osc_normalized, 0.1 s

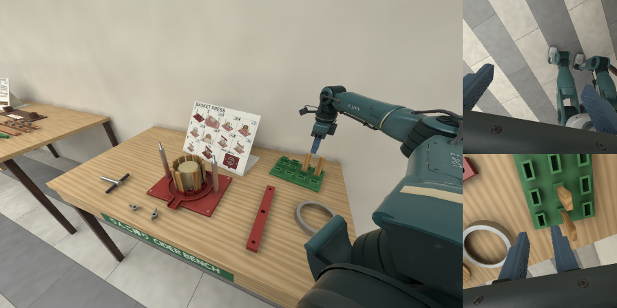R 375 -658 191, 1 0 -100, 35 -94 0, 28. L 362 325 393, 0 -1 -100, -15 -99 1, 110. Base. Head -35 34. Camera 100 -53 551, 68 -48 -56, -58 -82 0

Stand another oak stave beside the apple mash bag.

[0.000, 0.000, 0.000, 0.000, 0.000, 0.000, 0.49, 0.000, 0.000, 0.000, 0.000, 0.000, 0.000, -1.00, -0.016, -0.015, 0.009, 0.000, 0.000]
